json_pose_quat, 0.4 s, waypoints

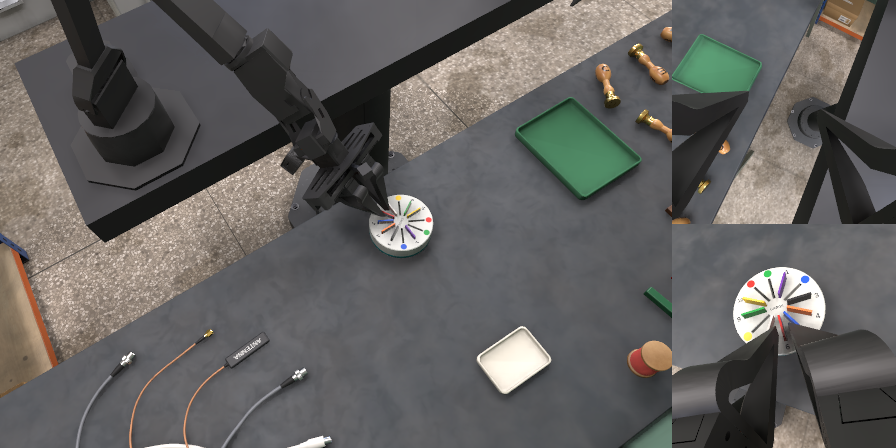R 411 -209 843, 60 26 -76, 45 -89 4, 11. L 308 181 974, 19 -58 -79, -97 -22 -7, 66. Camera 729 -428 1538, -42 19 -89, 53 85 -7
{"right": {"position": [0.411, -0.209, 0.843], "rotation": [0.060, -0.910, -0.223, -0.343], "gripper": 0.011}, "left": {"position": [0.308, 0.181, 0.974], "rotation": [0.175, 0.733, -0.599, 0.271], "gripper": 0.066}}

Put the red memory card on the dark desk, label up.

{"right": {"position": [0.411, -0.210, 0.841], "rotation": [0.059, -0.909, -0.227, -0.344]}, "left": {"position": [0.309, 0.181, 0.974]}}
